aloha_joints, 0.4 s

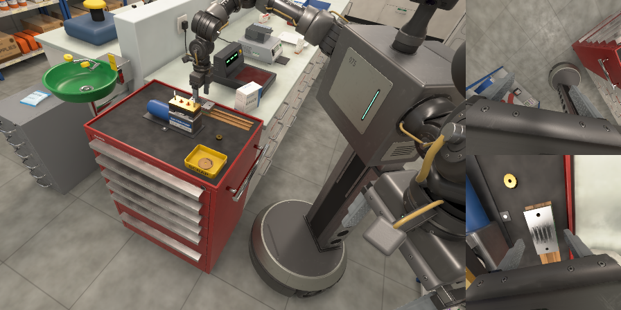R joints 111 42 -126 97 -66 13 -1, 538 -362 956, 0 0 -100, -59 -81 0, 79. L joints -13 141 19 99 -79 48 119, 420 478 1255, 0 0 -100, 0 -100 0, 110. Torso joints 753. Camera 664 564 1576, -22 -66 -72, -97 21 10
[-0.229, 2.459, 0.333, 1.730, -1.370, 0.840, 2.083, 1.00, 1.930, 0.727, -2.207, 1.695, -1.147, 0.219, -0.010, 0.72, 0.753]

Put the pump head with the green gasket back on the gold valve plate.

[-0.230, 2.460, 0.334, 1.729, -1.370, 0.840, 2.084, 1.00, 1.914, 0.725, -2.208, 1.688, -1.137, 0.210, -0.012, 0.72, 0.753]
